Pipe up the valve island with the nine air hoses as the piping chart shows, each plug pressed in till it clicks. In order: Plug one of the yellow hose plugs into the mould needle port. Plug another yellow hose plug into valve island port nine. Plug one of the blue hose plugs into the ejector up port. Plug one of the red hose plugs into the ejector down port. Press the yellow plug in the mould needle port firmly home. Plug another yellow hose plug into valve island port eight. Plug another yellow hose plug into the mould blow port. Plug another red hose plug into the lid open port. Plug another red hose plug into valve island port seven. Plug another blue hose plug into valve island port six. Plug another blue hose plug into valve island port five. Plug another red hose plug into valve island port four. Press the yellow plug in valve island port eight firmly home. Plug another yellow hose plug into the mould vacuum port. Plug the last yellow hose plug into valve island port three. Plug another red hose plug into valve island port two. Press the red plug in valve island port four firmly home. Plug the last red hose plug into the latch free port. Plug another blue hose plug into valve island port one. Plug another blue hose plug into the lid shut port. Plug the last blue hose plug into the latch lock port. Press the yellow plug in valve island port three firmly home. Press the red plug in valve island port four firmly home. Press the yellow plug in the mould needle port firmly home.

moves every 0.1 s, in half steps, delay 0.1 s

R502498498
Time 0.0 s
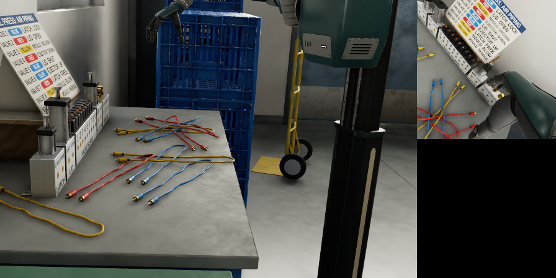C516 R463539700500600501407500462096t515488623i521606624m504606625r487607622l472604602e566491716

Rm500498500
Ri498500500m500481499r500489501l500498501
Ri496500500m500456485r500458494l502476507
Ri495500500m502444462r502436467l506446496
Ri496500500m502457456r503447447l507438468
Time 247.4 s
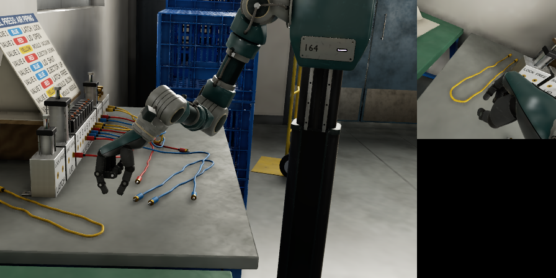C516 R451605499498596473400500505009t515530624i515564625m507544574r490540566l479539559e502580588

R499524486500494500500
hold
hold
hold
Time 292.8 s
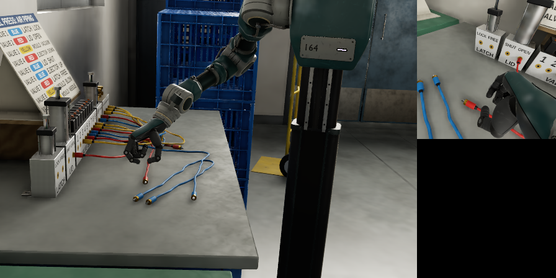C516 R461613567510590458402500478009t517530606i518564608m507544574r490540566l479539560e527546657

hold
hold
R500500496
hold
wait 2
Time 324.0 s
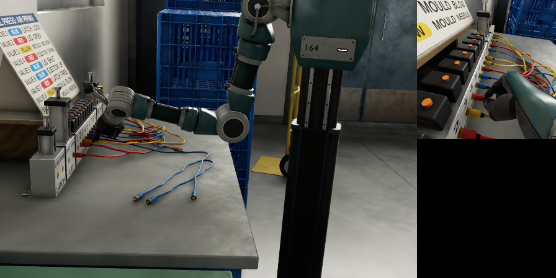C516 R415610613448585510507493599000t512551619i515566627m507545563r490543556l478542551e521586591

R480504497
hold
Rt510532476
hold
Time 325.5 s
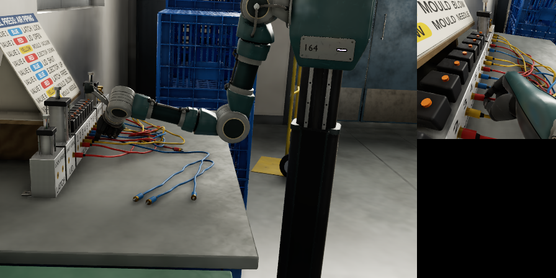C516 R415610613448585510507493600000t512552619i515566627m507545563r490543556l478542551e521586591

R506498498
hold
hold
R502498498t508527482i512444467m500500499r500500499
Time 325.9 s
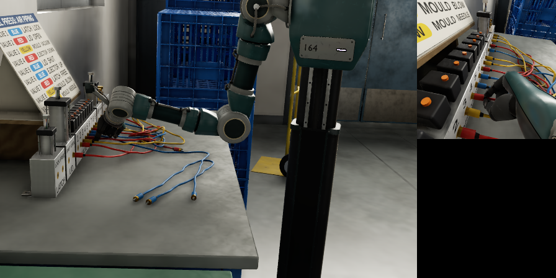C516 R416610612448585510507493600000t513552619i515566627m507545563r490543556l478542551e522586591

R500498498t507521487i510449474l500500499
Rt506514492i508456481m500501498r499501498
R500498498t504508497i506464487
Rt504503499i505471491
Rt504502500i504476493m500500501r500500501
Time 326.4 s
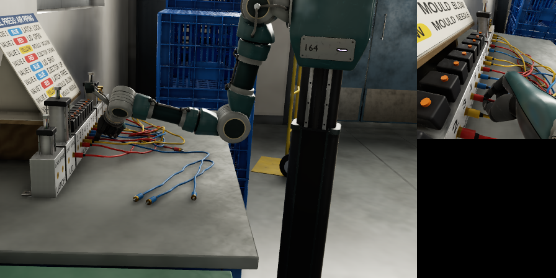C516 R416610613448585510507493599000t513548620i515563628m507546561r490544555l478542550e522586591

Rt504502500i504478493l501500501
Rt503502500i504481494
Rt502502500i503482495
R496498496i502484495m500499501
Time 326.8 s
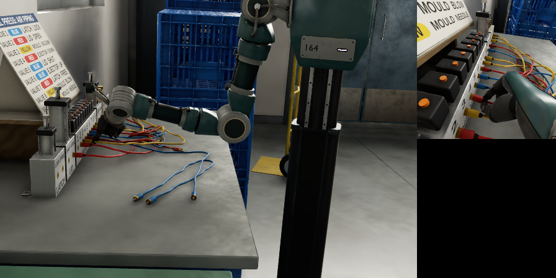C516 R416610613448585510507493599000t515543623i516559627m507546562r490544556l478542551e522586591

Rt500502499i501486496m500499502r500499501l501499501
Rt500496500i500495498m500499505r500499502l500500503
Rt501489501i500504498m500499508r500497507l501498506
Rt501488501i500507498m500499509r500498508l501498507
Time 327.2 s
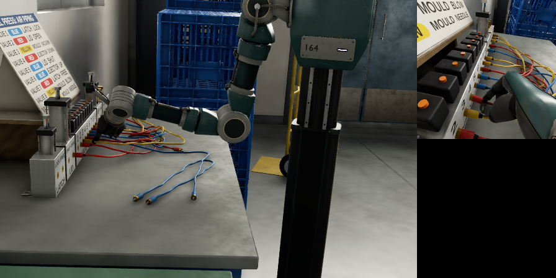C516 R416610613448585510507493599000t514540623i515558627m507545564r490543557l478542552e522586591

Rt500490501i500507498
Rt500490501i500505498r500499504l500499503
Rt501489502i500503499m499500502r500500502
Rt501488502i499500500
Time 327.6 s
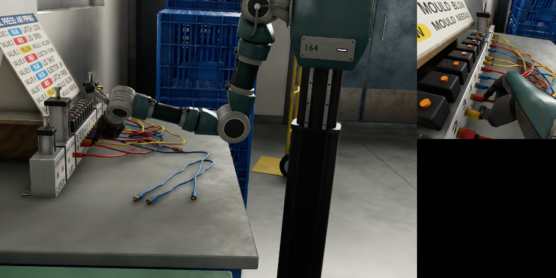C516 R416610613448585510507493600005t514535623i515566625m507544573r490541565l479539559e522586591

Rt502487502
R498500496t502487502
R498500498t502486502i500499501
R498500500t503486502
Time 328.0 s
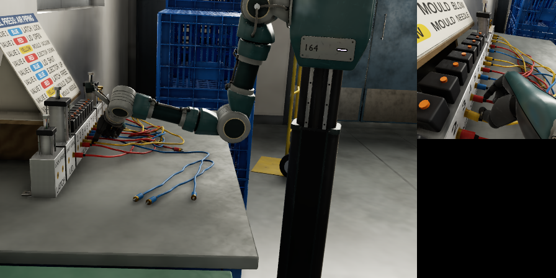C516 R416610613448585510507493600008t514532623i515567625m506543574r490540566l478539559e522586591

R498500500t503486502
R498500500t504487502
R498500500
R498500500t505489502
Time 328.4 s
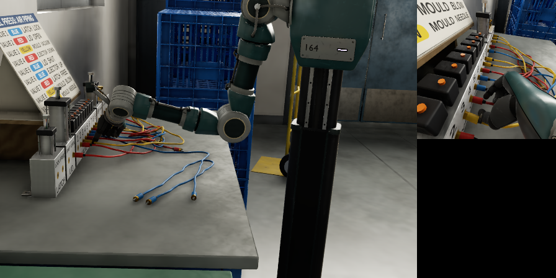C516 R416610614448585510507493600012t513528624i515566626m506543574r490540566l478539559e522586591

hold
hold
Rt505492501
R496500496t506493501
hold
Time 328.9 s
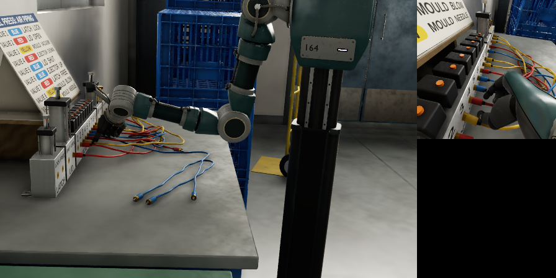C516 R416610615448585509506493600015t514525625i515566626m506543574r490540566l478539559e522586592

R498500496t506494501
R502500498
R508498500t506495501
R514494503t506495501e510500508
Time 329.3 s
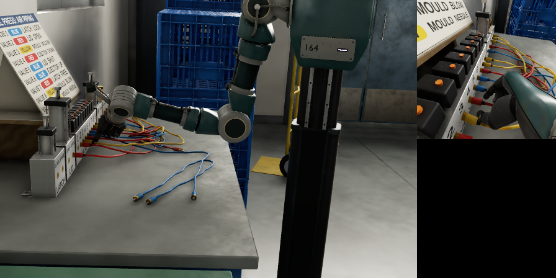C516 R416610615448585509506493600015t515525625i515566626m506543574r490540566l478539559e522586592

R518488501t504496501e512500509
R522470499t502498501e510500506
R526452495t499500500e508502502
R532446498t498503500
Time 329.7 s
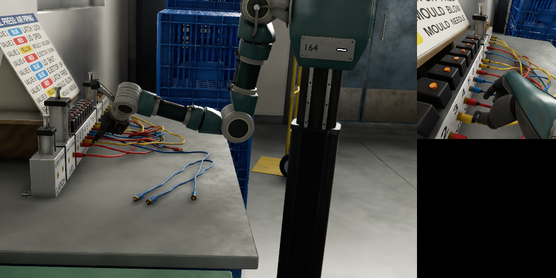C516 R419606615447585509506493600018t520522626i515566626m506543574r490540566l478539559e525586593

R538454500t496505499
R538464504t496505499
R530472503
R518484501
